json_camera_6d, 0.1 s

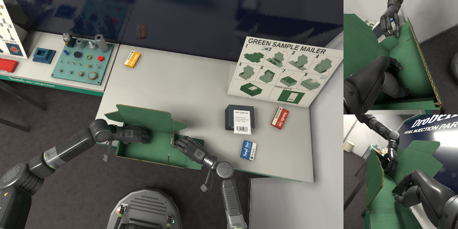R 36 157 877, -53 -9 84, -63 -62 -46, 21, tips 15 29 124, 21 64 125, 4 65 125, -12 65 122, -28 68 109. L -167 131 906, 0 33 94, -100 9 -3, 59, tips 15 -6 124, 21 -79 125, 4 -81 125, -13 -81 122, -27 -83 109. Base. Camera 1715, 0 -34 -94
{"right": {"position": [0.036, 0.157, 0.877], "rotation": [-0.567, 0.776, -0.276, -0.629, -0.624, -0.464], "gripper": 0.021, "thumb": [0.015, 0.029, 0.124], "index": [0.021, 0.064, 0.125], "middle": [0.004, 0.065, 0.125], "ring": [-0.012, 0.065, 0.122], "little": [-0.028, 0.068, 0.109]}, "left": {"position": [-0.167, 0.131, 0.906], "rotation": [0.090, 0.941, -0.328, -0.996, 0.086, -0.026], "gripper": 0.059, "thumb": [0.015, -0.006, 0.124], "index": [0.021, -0.079, 0.125], "middle": [0.004, -0.081, 0.125], "ring": [-0.013, -0.081, 0.122], "little": [-0.027, -0.083, 0.109]}, "base": [0.000, 0.000, 0.000]}

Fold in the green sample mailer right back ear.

{"right": {"position": [0.001, 0.165, 0.873], "rotation": [-0.567, 0.775, -0.281, -0.681, -0.632, -0.370], "gripper": 0.024, "thumb": [0.015, 0.027, 0.124], "index": [0.022, 0.067, 0.125], "middle": [0.004, 0.067, 0.125], "ring": [-0.012, 0.067, 0.122], "little": [-0.028, 0.070, 0.109]}, "left": {"position": [-0.170, 0.140, 0.920], "rotation": [0.089, 0.939, -0.333, -0.996, 0.077, -0.048], "gripper": 0.066, "thumb": [0.014, -0.006, 0.124], "index": [0.021, -0.088, 0.126], "middle": [0.004, -0.082, 0.126], "ring": [-0.013, -0.081, 0.122], "little": [-0.027, -0.083, 0.109]}, "base": [0.000, 0.000, 0.000]}
